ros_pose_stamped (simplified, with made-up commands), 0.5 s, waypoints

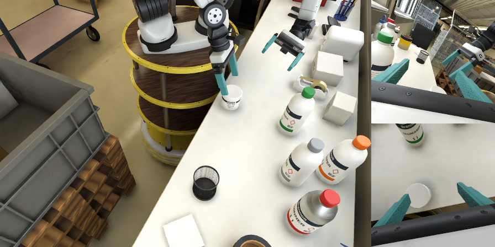R 446 48 181, 27 26 -93, 71 -71 1, 110. L 422 260 222, 55 -83 -7, -79 -55 27, 110. Camera 1025 -338 773, -58 21 -78, 33 94 1
right_pose: {position: {x: 0.4462, y: 0.0477, z: 0.1807}, orientation: {x: -0.906, y: -0.376, z: -0.179, w: 0.071}}
right_gripper: {position: 0.1100}
left_pose: {position: {x: 0.4217, y: 0.2601, z: 0.2225}, orientation: {x: 0.685, y: -0.256, z: 0.552, w: 0.400}}
left_gripper: {position: 0.1100}

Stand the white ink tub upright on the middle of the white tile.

right_pose: {position: {x: 0.4050, y: 0.0854, z: 0.1476}, orientation: {x: -0.902, y: -0.388, z: -0.173, w: 0.075}}
left_pose: {position: {x: 0.4216, y: 0.2600, z: 0.2226}, orientation: {x: 0.685, y: -0.256, z: 0.552, w: 0.400}}
